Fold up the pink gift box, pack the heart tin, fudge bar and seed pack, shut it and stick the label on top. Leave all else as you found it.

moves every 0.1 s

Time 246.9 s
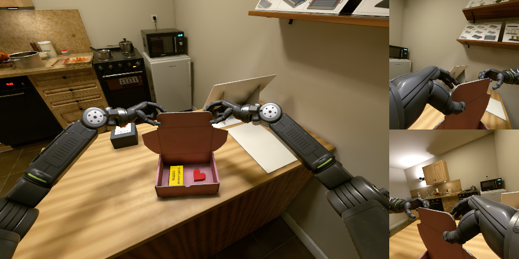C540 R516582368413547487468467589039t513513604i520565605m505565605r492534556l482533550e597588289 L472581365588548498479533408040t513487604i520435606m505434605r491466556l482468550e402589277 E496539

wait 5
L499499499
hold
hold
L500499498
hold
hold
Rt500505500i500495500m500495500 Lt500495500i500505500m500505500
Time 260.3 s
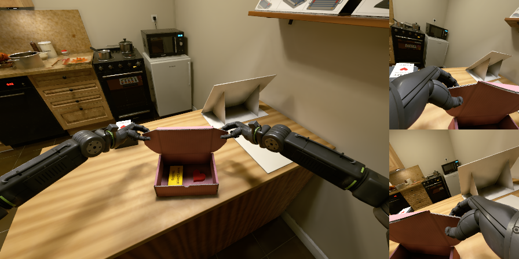C540 R531603367416553511513500599016t512524604i520554605m505551605r492534556l482533550e612581279 L456602364583553518521500402015t513475605i520446605m505448605r492467555l482467550e389581266 E496539

Rt500504500i500496500m500495500 Lt500496500i500504500m500505500
Rt500504500i500496500m500495500 Lt500495500i500504500m500505500
Rt500504500i500495500m500494499 Lt500495500i500504500m500505500
Rt500504500i500495500m500494499 Lt500495500i500505500m500505500
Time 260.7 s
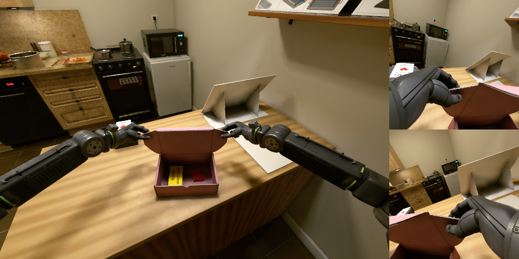C540 R531603367416553511513500599006t513529604i520549605m505546606r492534556l482533550e612581279 L456602364583553518521500402004t513469605i520451605m506454605r492467555l482467550e389581266 E496539

Rt500504500i500495500m500499500 Lt500495500i500505500m500505500
Ri500495500 Lt500500499i500505500m500500499
Rt500504499i499499500m500497499 Lt500494498i500501499m499503498
Rt501511496i499496498m500492496r500500498l500500499 Lt501486495i499504498m499508496r500499498l501500499
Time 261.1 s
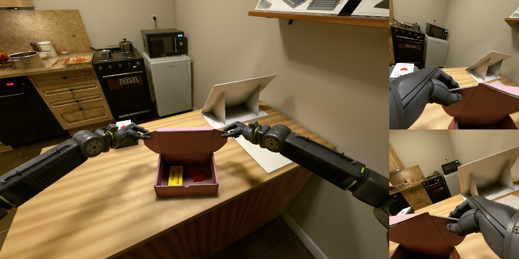C540 R531603367416553511513500599001t513531605i520544606m505545606r492534556l482533550e612581279 L456602364583553518521500402001t513469605i520456605m506455605r492467555l482467550e389581266 E496539

Rt502518492i498493496m499488494l500500498 Lt502478491i498507496m499511494r500500497l501500498
Rt502520491i498491496m499488493r500500497l501500498 Lt503477490i498509496m499512494
Rt502520491m499487493l501500498 Lm498513493r500500498l501500498
Rr500500498l501501498 Lt503479490r500500498l500500498
